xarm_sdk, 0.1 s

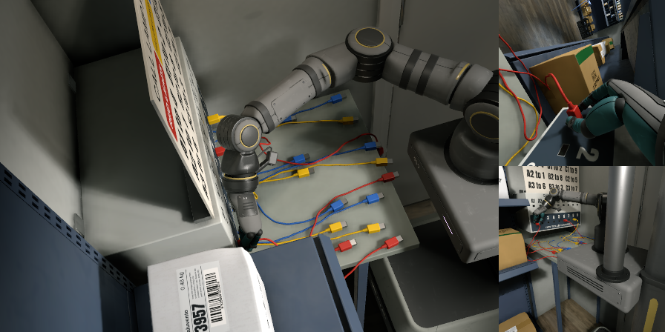R 576 66 991, 39 9 -92, -10 99 6, 5, tips 18 28 103, 14 54 106, 6 38 53. Base. Camera 508 484 1883, 2 -55 -84, -96 23 -17
arm.set_servo_cartesian([576.3, 65.7, 990.7, 176.4, 23.3, -175.9])
arm.set_gripper_position(54)
arm.move_thumb(18.1, 28.0, 103.3)
arm.move_index(13.8, 54.0, 106.2)
arm.move_middle(5.8, 37.5, 52.7)
base.move(0.0, 0.0, 0.0)

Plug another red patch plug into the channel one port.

arm.set_servo_cartesian([570.3, 68.6, 990.8, 176.4, 23.4, -176.0])
arm.set_gripper_position(72)
arm.move_thumb(17.3, 24.8, 103.3)
arm.move_index(13.8, 56.5, 105.9)
arm.move_middle(5.8, 37.5, 53.7)
